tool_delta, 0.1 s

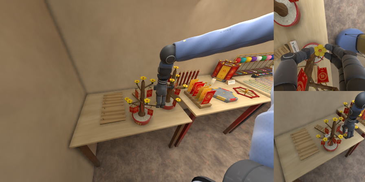R 160 484 491, 0 100 0, -1 0 -100, 30, tips 0 -27 176, 15 26 178, -15 26 178. Base. Head -12 37. Camera 727, 0 60 80, 100 0 0

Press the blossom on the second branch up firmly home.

R501499500500500499485t500504499i500494498m500497499 E501500
